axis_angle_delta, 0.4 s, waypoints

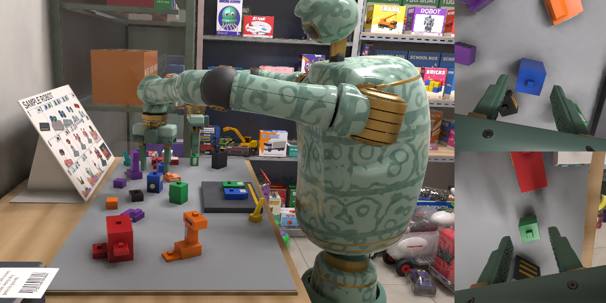R 446 -337 72, 0 0 -100, 12 -99 0, 47. L 552 -70 81, 0 0 -100, -98 20 0, 56. Base. Camera 436 1020 416, -7 -97 -25, -100 6 5

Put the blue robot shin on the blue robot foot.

right position: 0.0 0.0 0.0
left position: 0.0 0.0 -3.7; rotation: 0.21 0.82 0.54 0.1
base: 0.0 0.0 0.0
